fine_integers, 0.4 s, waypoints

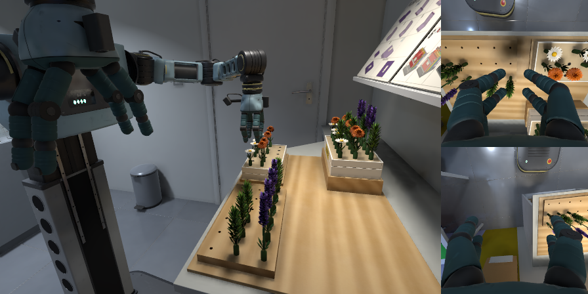R 439 -251 346, 0 0 -100, 0 100 0, 112, tips 19 -66 131, 19 66 131, -19 66 131, -19 -66 131. L 476 250 210, 0 1 -100, -9 100 1, 28, tips 18 22 131, 19 -22 131, -19 -22 131, -19 22 131. Base. Camera 685 -422 413, -41 85 -32, 91 42 -6
43865,-25083,34648,-6,-31404,34,11170,1858,-6588,13114,1857,6572,13120,-1857,6571,13121,-1857,-6573,13120,47648,25026,21007,1431,-31382,-106,2791,1821,2239,13101,1857,-2171,13122,-1857,-2151,13083,-1857,2187,13139,0,0,0

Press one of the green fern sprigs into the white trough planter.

43867,-25179,34613,-6,-31401,6,11170,1858,-6583,13116,1857,6567,13123,-1857,6567,13123,-1857,-6567,13123,51226,7615,16974,1413,-31414,-17,2722,1816,2245,13097,1857,-2181,13117,-1857,-2126,13077,-1857,2243,13133,-3,-9,1
